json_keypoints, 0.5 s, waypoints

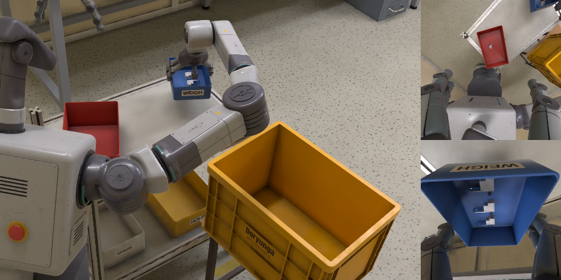R 827 -286 782, 41 14 -90, -33 94 0, 115, tips 0 -66 146, 12 66 147, -12 66 147. L 489 -41 1132, 0 0 -100, 0 -100 0, 126, tips 0 75 145, 12 -74 147, -12 -74 147. Camera -649 -521 1879, 73 7 -68, 17 -98 7
{"right": {"points": [778.3, -302.9, 890.0, 849.2, -350.2, 781.9, 805.1, -222.6, 781.4], "thumb": [0.0, -66.4, 146.2], "index": [11.5, 65.8, 146.9], "middle": [-11.5, 65.7, 147.5]}, "left": {"points": [489.0, -41.1, 1252.4, 488.8, -113.9, 1132.2, 488.7, 32.2, 1132.6], "thumb": [0.0, 75.2, 145.4], "index": [11.5, -74.1, 146.5], "middle": [-11.5, -74.1, 146.5]}}

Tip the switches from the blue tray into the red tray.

{"right": {"points": [728.6, -264.4, 948.3, 794.2, -307.0, 839.3, 760.2, -191.9, 839.9], "thumb": [0.0, -44.7, 149.2], "index": [11.5, 47.0, 149.9], "middle": [-11.5, 48.0, 150.5]}, "left": {"points": [488.8, -41.0, 1252.3, 488.6, -113.9, 1132.1, 488.5, 32.2, 1132.4]}}
